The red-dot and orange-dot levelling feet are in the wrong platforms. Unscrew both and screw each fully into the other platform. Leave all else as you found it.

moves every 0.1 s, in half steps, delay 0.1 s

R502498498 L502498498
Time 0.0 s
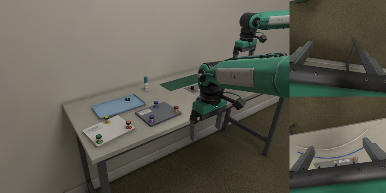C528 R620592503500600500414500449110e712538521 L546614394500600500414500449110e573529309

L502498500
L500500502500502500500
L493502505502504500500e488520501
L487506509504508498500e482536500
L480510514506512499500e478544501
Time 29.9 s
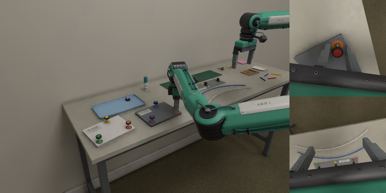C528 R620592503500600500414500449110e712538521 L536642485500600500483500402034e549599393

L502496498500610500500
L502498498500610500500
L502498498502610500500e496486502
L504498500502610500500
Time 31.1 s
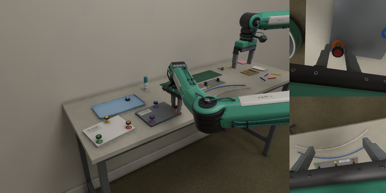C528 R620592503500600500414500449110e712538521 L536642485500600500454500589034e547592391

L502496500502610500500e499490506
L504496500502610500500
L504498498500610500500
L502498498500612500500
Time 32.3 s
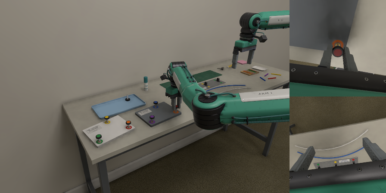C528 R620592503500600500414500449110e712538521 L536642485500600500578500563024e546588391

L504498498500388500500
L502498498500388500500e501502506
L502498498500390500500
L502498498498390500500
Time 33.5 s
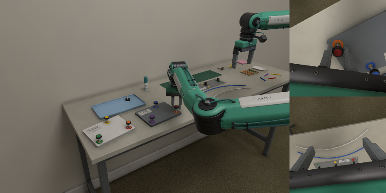C528 R620592503500600500414500449110e712538521 L536642485499600500400499498023e548594392

L502498500500390498500
L502498500500390500500
L504498500500390500500e505510509
L504498498500390500500
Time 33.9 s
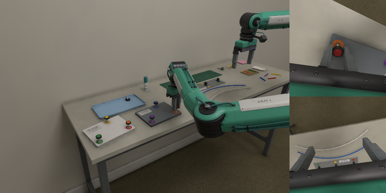C528 R620592503500600500414500449110e712538521 L536641485500600500442500419023e549597392

L504498498500390500500
L502498498500388500500
L502498500500388500500
L502498500500390500500e507514509
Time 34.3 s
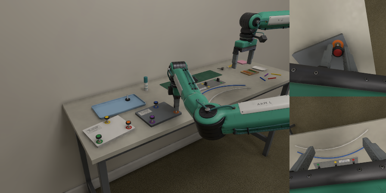C528 R620592503500600500414500449110e712538521 L536641485500600500521500402023e550601393

L502498500500390500500
L502498498500390500500
L502498498500388500500e507514509
L502498498500396500500
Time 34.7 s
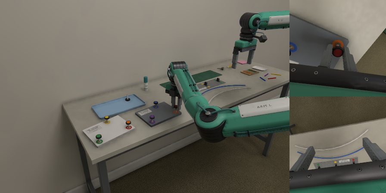C528 R620592503500600500414500449110e712538521 L536641485500600500586500449023e551604394

L502498500500436500500
L502498500500478500500
hold
hold
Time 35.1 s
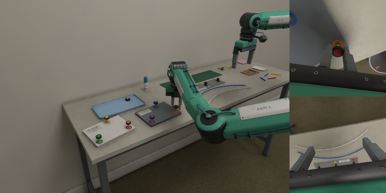C528 R620592503500600500414500449110e712538521 L536641485500600500599500486023e552605394

L504498500500504500510
L504498500500514500500
L502498500500552500500
L502496498500590500500
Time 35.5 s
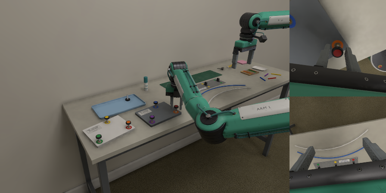C528 R620592503500600500414500449110e712538521 L536642485500600500597500477033e552605394

L502496498500606500500e492478499
L502496498500610500500
L502496498500612500500
L504498500500610500500
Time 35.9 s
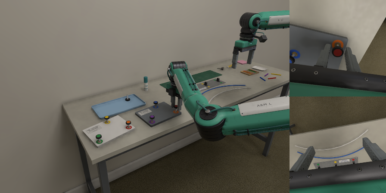C528 R620592503500600500414500449110e712538521 L536641485500600500543500410033e550601393

L502498500502610500500
L502496498500610500500
L502496498500610500500e496484504
L502498500500612500500
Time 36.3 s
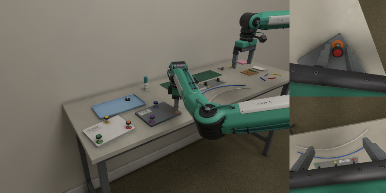C528 R620592503500600500414500449110e712538521 L536641485500600500473500404033e549599393

L502498500500610500500
L504496498500610500500
L502496498500610500500e496484502
L502498498500610500500
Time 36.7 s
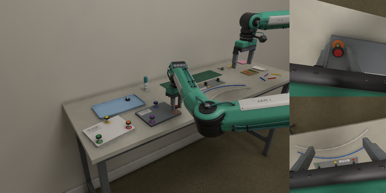C528 R620592503500600500414500449110e712538521 L536642485500600500407500464033e548595392

L502496500500612500500
L502498500500610500500
L502496500502610500500
L504496498502610500500e498488502
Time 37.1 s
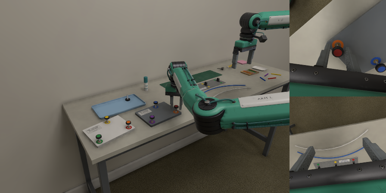C528 R620592503500600500414500449110e712538521 L536641485500600500411500545033e548593392

L504496498500610500500
L502498498500610500500
L502498500500612500500
L502498498502610500500
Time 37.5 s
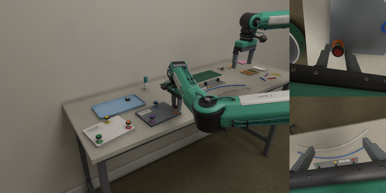C528 R620592503500600500414500449110e712538521 L536642485500600500473501596033e547591392

L502496498502610500500e498488502
L502496498502610502500
L502496500502612502500
L504498500500610500500
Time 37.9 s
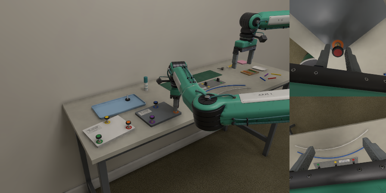C528 R620592503500600500414500449110e712538521 L536641485500600500544500590033e547589391

L502498500500610500500
L502498498500602500495e499490506
L502498498500560500500
L502496500500510500500
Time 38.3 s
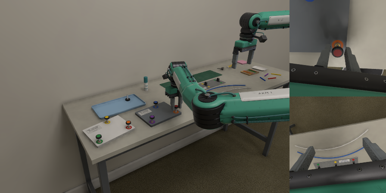C528 R620592503500600500414500449110e712538521 L536642485500600500593500536028e546588391

L504496500500452500495
L504496498500410500500
L504498498500394500495
L502498498500390500500
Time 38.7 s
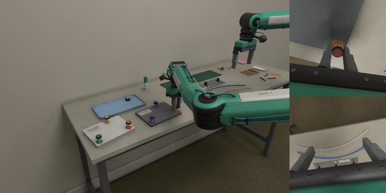C528 R620592503500600500414500449110e712538521 L536641485500600500571500571024e546588391

L502498498500388500495e501504506
L502498500498388500500
L502498500498390500500
L502498498500390500500
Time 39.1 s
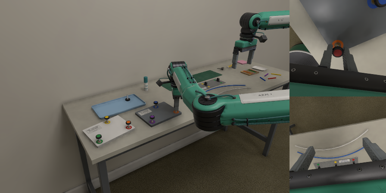C528 R620592503500600500414500449110e712538521 L536641485501600500496500600023e547590391

L502498498498390500504
L502498498498388500500
L502498498498388500500e503506508
L502498498498390500500
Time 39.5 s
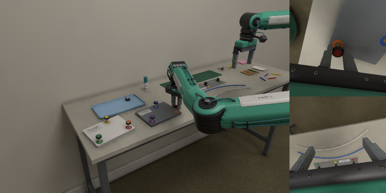C528 R620592503500600500414500449110e712538521 L536641485500600500417500556023e547592392

L502498498498390500500
L502498498498390500500
L502498498500390500500
L502498498500390500500e503506508
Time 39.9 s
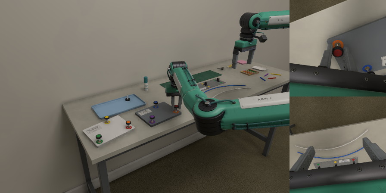C528 R620592503500600500414500449110e712538521 L536641485500600500403500478023e548595392

L504498500500388500500
L504498500500390500500
L504498500500390500500
L502498500500390500500
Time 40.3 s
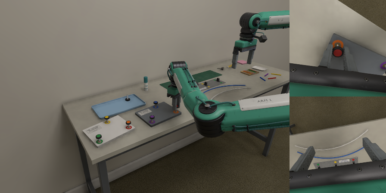C528 R620592503500600500414500449110e712538521 L536641485500600500442500419023e548596392

L502498498500390500500
L502498498500388500500e505510507
L502498498500388500500
L502498498500390500500
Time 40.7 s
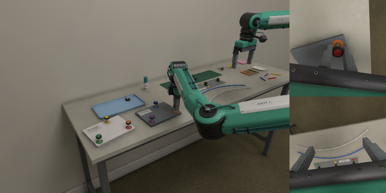C528 R620592503500600500414500449110e712538521 L536641485500600500531500405023e550600393

L504498498500390500500
L504498500500388500500
L504498500500390500500e507514509
L502498500500398500500
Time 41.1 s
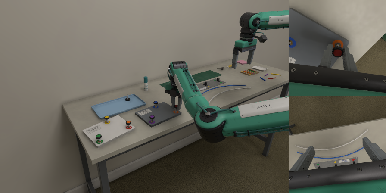C528 R620592503500600500414500449110e712538521 L536641485500600500586500450023e551603394

L502498498500436500500
L502498498500476500500
hold
hold
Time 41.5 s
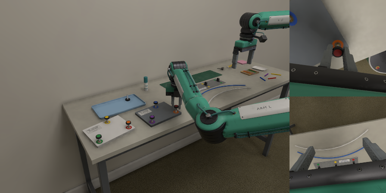C528 R620592503500600500414500449110e712538521 L536641485500600500599500486023e552605394

L502498498500504500510
L504498498500516500500
L504498500500552500500
L502496500500590500500
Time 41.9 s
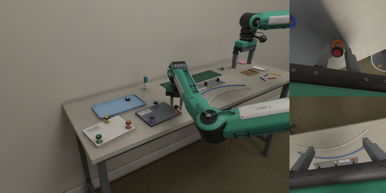C528 R620592503500600500414500449110e712538521 L536641485500600500597500477033e552605394

L502496500500606500500e494482499
L502496498500610500500
L502496498500610500500
L502498498500610498500
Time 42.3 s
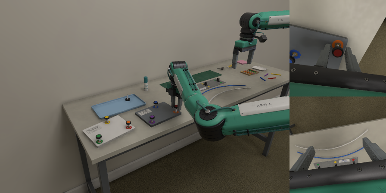C528 R620592503500600500414500449110e712538521 L536641485500600500552500415033e550601393

L502498500502612498500e494482501
L502496500502610500500
L502496498500610500500
L502496498500610500500
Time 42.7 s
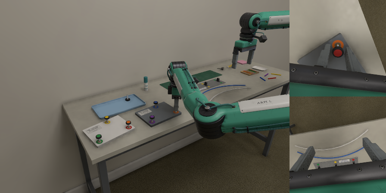C528 R620592503500600500414500449110e712538521 L536641485500600500472500404033e549598392

L502498498500610500500
L504498500500612500500e498486504
L504498500502610500500
L502496500502610500500
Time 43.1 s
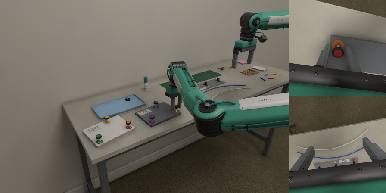C528 R620592503500600500414500449110e712538521 L536641485500600500410500456033e548595392

L502498498500610502500
L502496498500610502500
L502496498500612500500e498486504
L502496500500612500500
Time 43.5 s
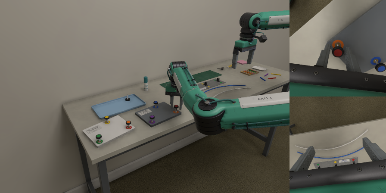C528 R620592503500600500414500449110e712538521 L536641485500600500407500536033e548594392

L502496500502610500500
L504498498502610500500
L502498498500610500500
L502498498500610500500e499490508
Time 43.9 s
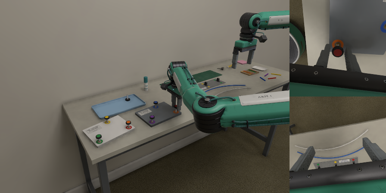C528 R620592503500600500414500449110e712538521 L536641485500600500473500596033e547591392

L502496500500610500500
L502496498502610502500
L504498500502612500500
L502496500500610500500e499488506
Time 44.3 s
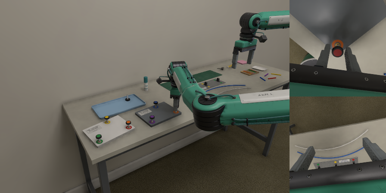C528 R620592503500600500414500449110e712538521 L536641485500600500544500590033e547589391

L502496500500610500500
L502498498502602500495
L504498498502560500500
L502496498500510500495
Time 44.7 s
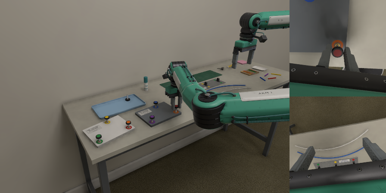C528 R620592503500600500414500449110e712538521 L536641485500600500594500533028e546588391

L502496500500454500500
L502496500500410500495
L504496498500392500500e501502506
L504496498500388500495
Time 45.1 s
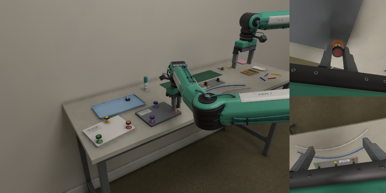C528 R620592503500600500414500449110e712538521 L536641485500600500571500570024e546588391

L502496498498388500500
L502496500498390500500
L502496500498390500500
L502496498500390500500
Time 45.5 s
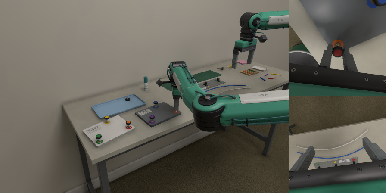C528 R620592503500600500414500449110e712538521 L536641485500600500486500599023e547590392

L502498498500390500500e503508508
L502496498498390500500
L502496498498388500500
L502498498498390500500
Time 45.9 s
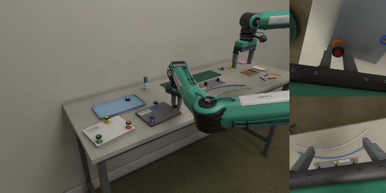C528 R620592503500600500414500449110e712538521 L536641485500600500424500565023e547592392

L504498498498390500500e503506508
L504496498500388500500
L504496498500388500500
L502496500500390498500
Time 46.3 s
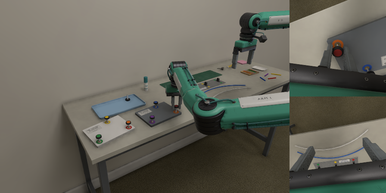C528 R620592503500600500414500449110e712538521 L536641485500600500401500487023e548593392

L502496500500390498500
L504498498500390500500e503506508
L504496498500390500500
L502496498500390500500
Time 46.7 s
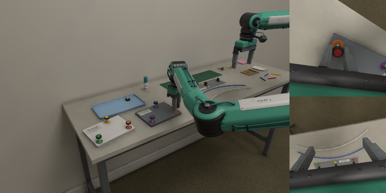C528 R620592503500600500414500449110e712538521 L536641485500600500451500413023e548596392

L502496500500390500500
L502496500500390500500
L502496498500388500500
L502498498500390500500e507514511
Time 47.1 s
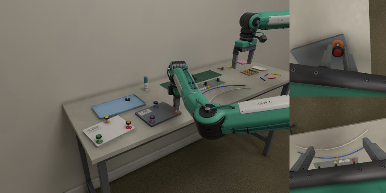C528 R620592503500600500414500449110e712538521 L536641485500600500521500402023e549599393

L504496498500390500500
L504496500500388500500
L504498500500390500500e507514511
L502496498500398500500
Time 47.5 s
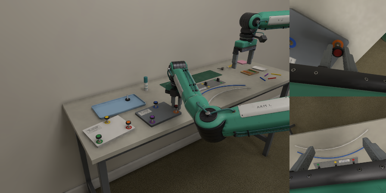C528 R620592503500600500414500449110e712538521 L536641485500600500591500458023e551603394

L502498498500434500500
hold
hold
hold
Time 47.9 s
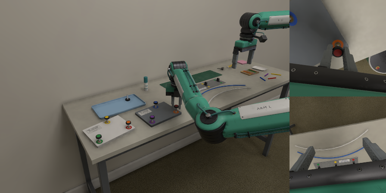C528 R620592503500600500414500449110e712538521 L536641485500600500599500486023e552604394

L502498500500504500510
L502498500500514500500
L504496500500552500500
L504496498500590500500
L502496498500608500500e494480501
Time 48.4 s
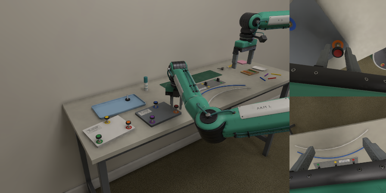C528 R620592503500600500414500449110e712538521 L536641485500600500595500469033e551604394

L502496498500610500500
L502496498500610500500
L502500498500610500500
L502496500502610500500e494482501
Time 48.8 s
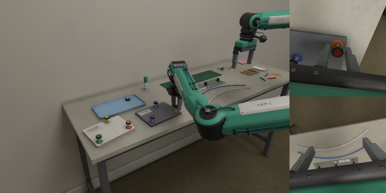C528 R620592503500600500414500449110e712538521 L536641485500600500543500410033e550600393

L502496500502610500500
L502496498500610500500
L502498498500610500500
L502498498500610500500
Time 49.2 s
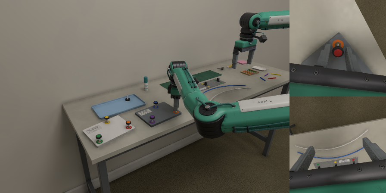C528 R620592503500600500414500449110e712538521 L536641485500600500462500407033e549597392

L502498498500610500500e498486504
L504496500500610500500
L504496500502612500500
L504498500502612500500
